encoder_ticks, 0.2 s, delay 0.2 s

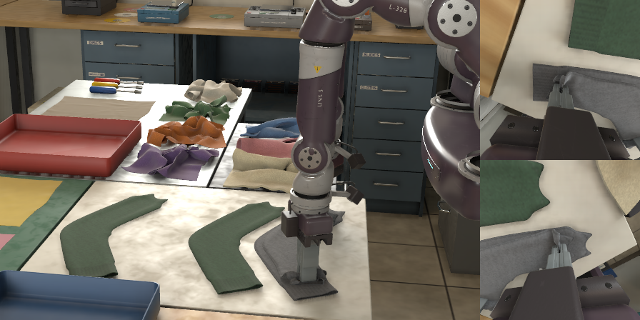R joints -11 30 39 110 1 2 40, 335 -133 821, -1 0 -100, -50 -87 0, 4. L joints -9 35 31 112 2 2 29, 352 140 821, 0 0 -100, 38 -93 0, 4. Torso joints 729. Base. Camera 336 1318 1456, 11 -93 -34, -99 -12 2
1918,2392,2487,3300,2059,2065,2506,4,1941,2447,2405,3319,2075,2067,2379,4,729,0,0,2048

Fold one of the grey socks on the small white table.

1937,2365,2517,3302,2059,2061,2488,32,1960,2452,2388,3347,2068,2047,2366,32,727,0,0,2048
